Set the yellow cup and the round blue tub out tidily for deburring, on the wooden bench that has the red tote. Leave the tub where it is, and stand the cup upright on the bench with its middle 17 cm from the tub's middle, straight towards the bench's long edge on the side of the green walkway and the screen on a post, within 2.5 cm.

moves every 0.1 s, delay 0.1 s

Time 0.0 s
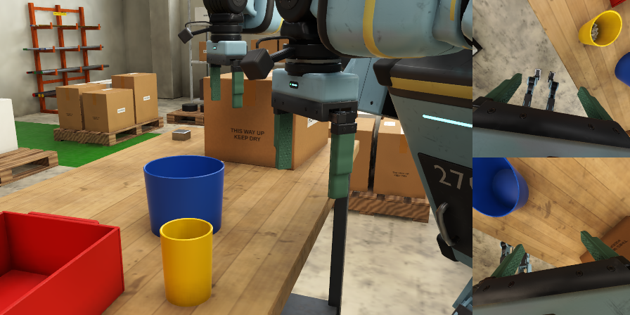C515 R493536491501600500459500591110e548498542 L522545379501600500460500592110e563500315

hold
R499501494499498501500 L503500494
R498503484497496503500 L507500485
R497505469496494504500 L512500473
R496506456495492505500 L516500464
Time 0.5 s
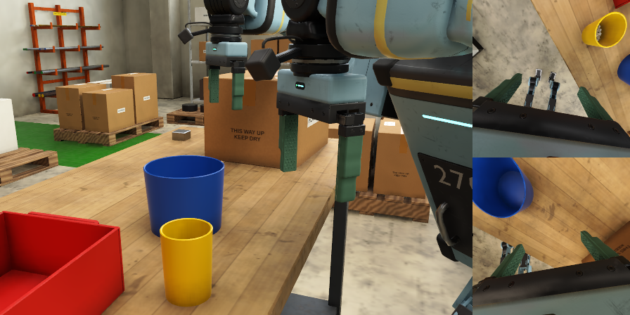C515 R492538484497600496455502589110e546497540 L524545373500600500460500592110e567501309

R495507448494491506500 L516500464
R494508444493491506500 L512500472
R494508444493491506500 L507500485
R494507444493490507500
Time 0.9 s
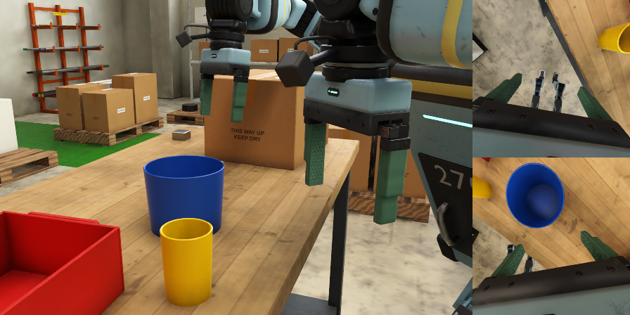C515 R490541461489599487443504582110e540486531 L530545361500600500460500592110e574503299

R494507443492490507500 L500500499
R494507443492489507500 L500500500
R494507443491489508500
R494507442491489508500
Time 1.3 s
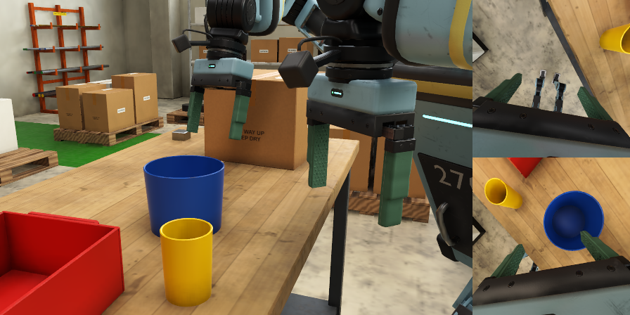C515 R487544436482595475430505571110e531479518 L530545361501600500460500592110e574503299

R494507443492489507500 L500500500
R494507443492489507500e477498466
R494508443492490507500e472509469
R495509443492490507500e469519470
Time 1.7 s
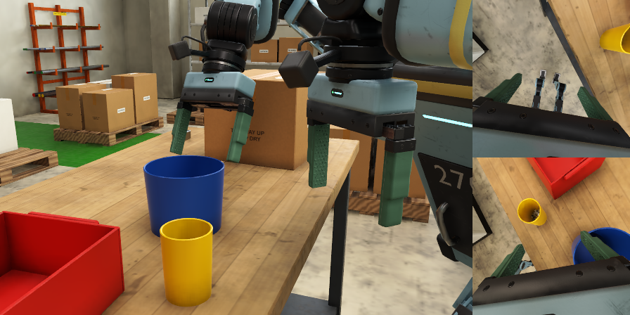C515 R484547411477590462419504559110e521478503 L530545361501600500460500592110e574503299

R495509446493491507500e469525472 Le501497500
R495510450493491507500e471528474
R495509459493492506500e478523479
R497508471494493505500e485518486
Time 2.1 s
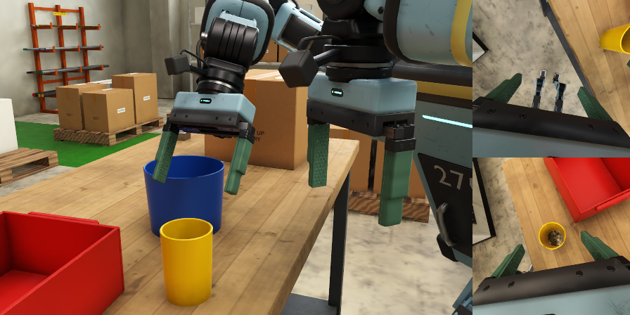C515 R482552390475583451412501548110e509489491 L530545361501600500460500592110e575502299

R498505484496495504500e492512494
R499502494e497506499
hold
hold
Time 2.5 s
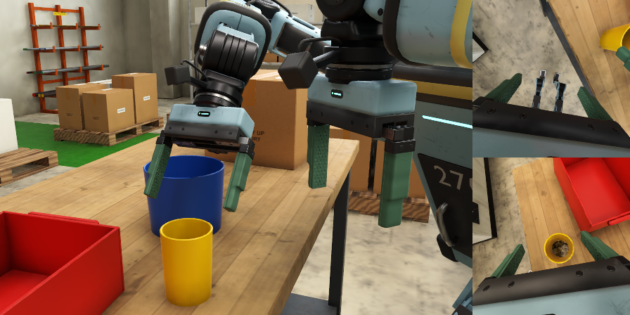C515 R481553386474581447410500544110e507492490 L530545361501600500460500592110e575502299

R499501500
R495507501
R492515502
R494527502e491520501
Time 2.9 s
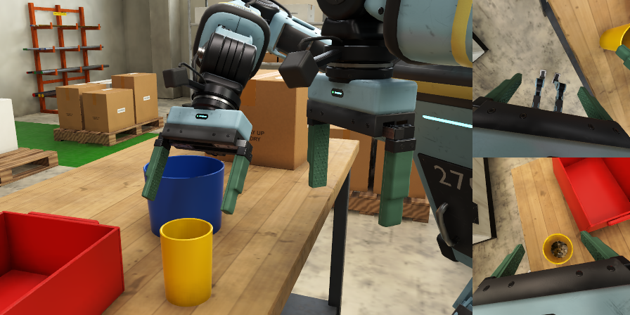C515 R480556387474581447410500544110e506493489 L530545361501600500460500592110e575502299

R497535501e488527499
R499537500500501499500
R500531500
R501524500
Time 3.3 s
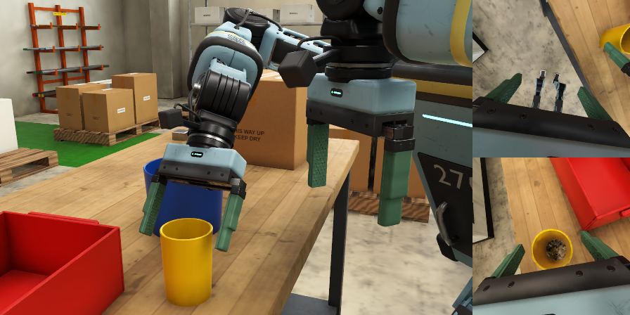C515 R479571387474581448410500545110e502502488 L530545361501600500460500592110e575502299

R501516500
R500508500
hold
R500500500
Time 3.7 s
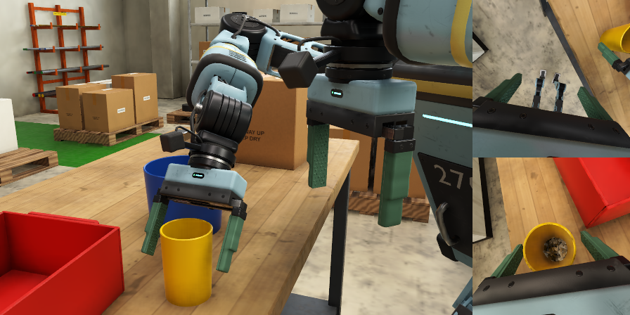C515 R479575387474581448410500545110e501504488 L530545361501600500460500592110e575502299

hold
R500500500500500500460
R500500500500500500460
R500500500500500500460
R500500500500500500460
R500500500500500500460
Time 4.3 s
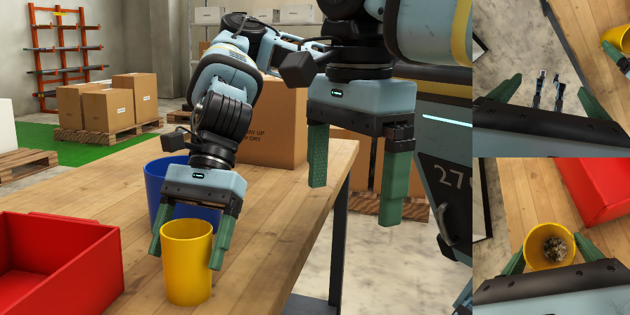C515 R479576387474581448410500545071e501504488 L530545361501600500460500592110e575502299

R500500500500500500490
R500498500500500500490
R500490500500500500490
R499481500
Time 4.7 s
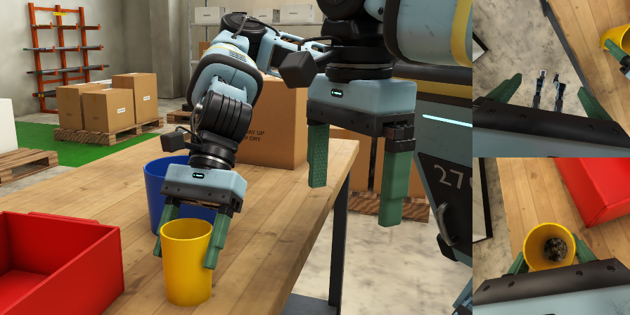C515 R479575387474581448411500545069e502503488 L530545361501600500460500592110e575502299

R500477500
R500478500
R500486500
hold
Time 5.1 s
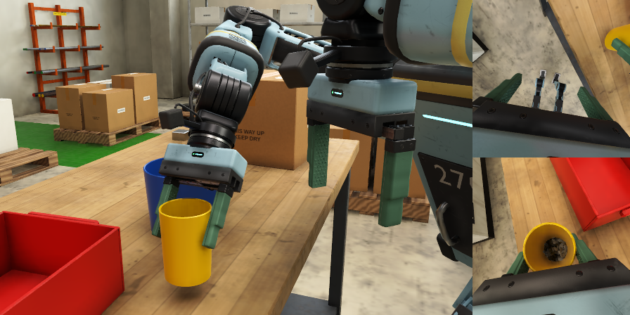C515 R479566387474581447410500545069e504499489 L530545361501600500460500592110e575502299

hold
hold
hold
R499490501
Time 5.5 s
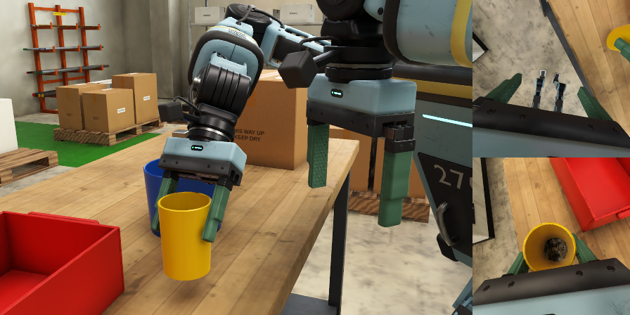C515 R479565387474581447410500545069e504499489 L530545361501600500460500592110e575502299

R497478502e503496506
R493464505500500501500
R488456509
R478456514
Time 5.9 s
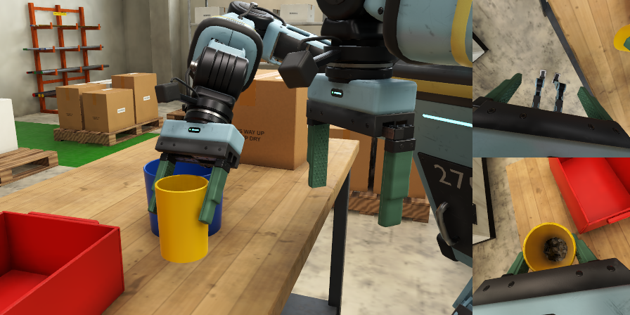C515 R477554388474581447410500544069e506495493 L530545361501600500460500592110e575502299

R469464520
R461480527
R456494531
R455506532500500501500
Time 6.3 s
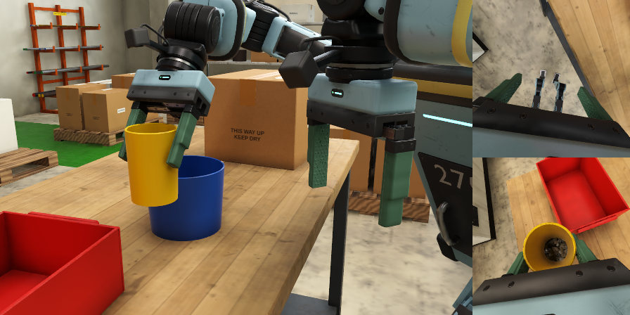C515 R463542398474581447410500544069e507497499 L530545361501600500460500592110e575502299

R456512532e496522511
R458517533e496523510
R461519535e498518509
R465519539e500518512
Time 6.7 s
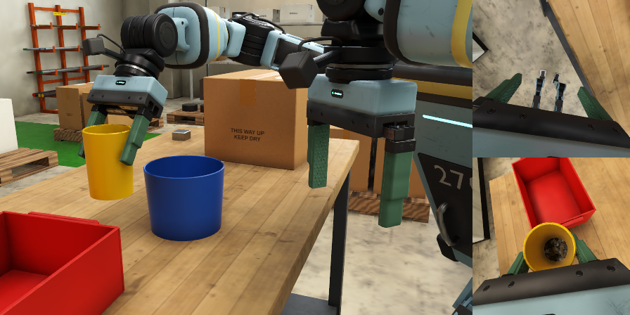C515 R445548413474581447410500544069e506506503 L530545361501600500460500592110e575502299

R471520542e502516514
R477520546e505515518
R483520549
R490520550
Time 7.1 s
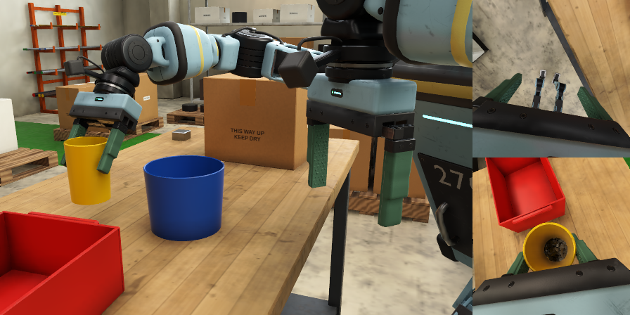C515 R433557432474581447410500544069e508513511 L530545361501600500460500592110e575502299

R496521551
R502521549
R506522543
R505524527
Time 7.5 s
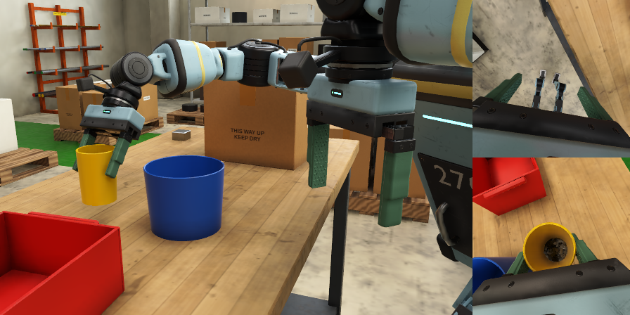C515 R433566454474581447410500544069e514519522 L530545361501600500460500592110e575502299

R502524511
R500520501500500500500
R500514500
R501507500
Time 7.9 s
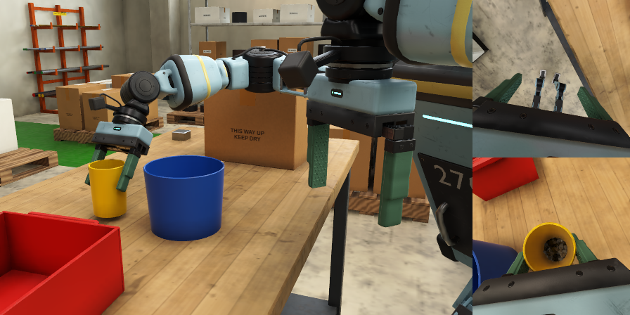C515 R433575459474581447410500544069e515522524 L530545361501600500460500592110e575502299

hold
hold
hold
hold
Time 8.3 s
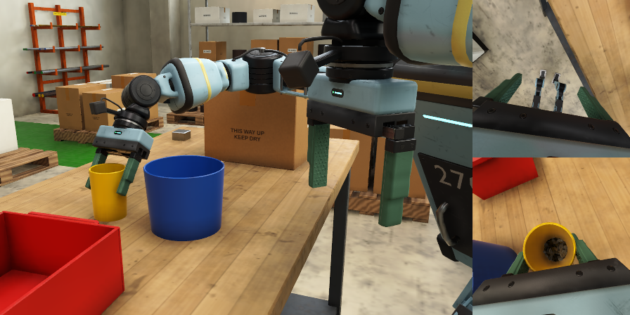C515 R434576459474581447410500544069e515522524 L530545361501600500460500592110e575502299

R500501500500500500540
R500500500
R500499500
R500496500
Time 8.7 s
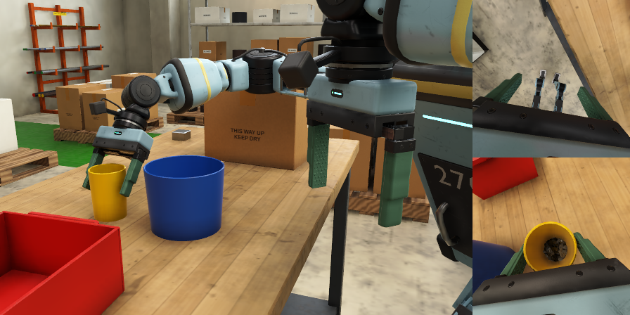C515 R434576459474581447410500544099e515522524 L530545361501600500460500592110e575502299

R500490500
R500481500
R500469500
R500459500
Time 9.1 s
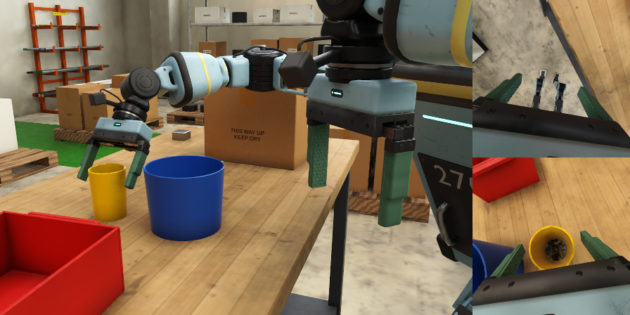C515 R434568459474581447410500544109e516519524 L530545361501600500460500592110e575502299

R500457500
R500460500e499491497
R500470499
R500480500
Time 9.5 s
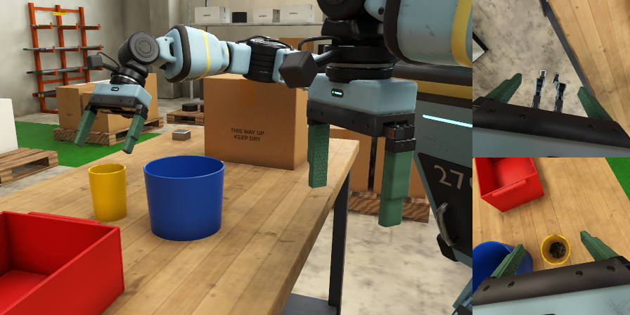C515 R434551459474581447410500544109e516515523 L530545361501600500460500592110e575502299

R500489500
hold
hold
hold
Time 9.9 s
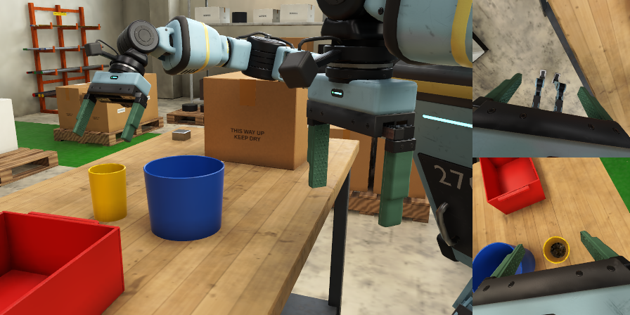C515 R434548459474581447410500544109e516514523 L530545361501600500460500592110e575502299

hold
hold
hold
hold
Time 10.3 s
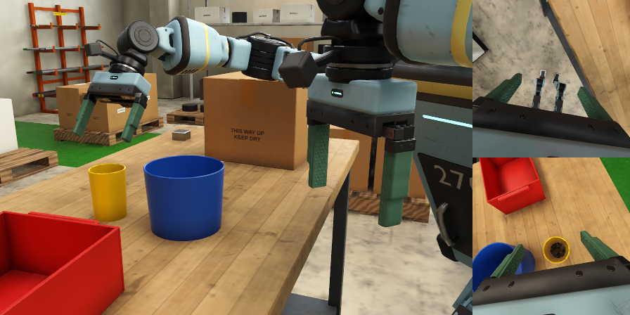C515 R434548458474581447410500544109e516514523 L530545361501600500460500592110e575502299

hold
hold
hold
hold
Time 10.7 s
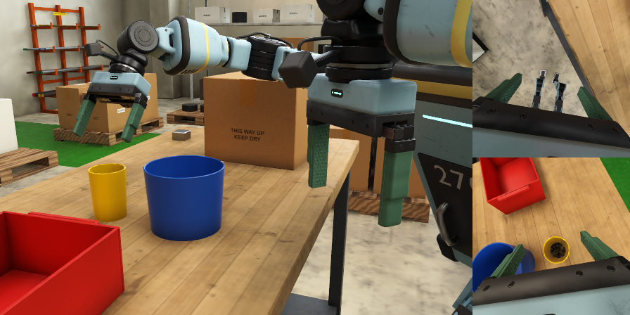C515 R434548458474581447410500544109e516514523 L530545361501600500460500592110e575502299

done
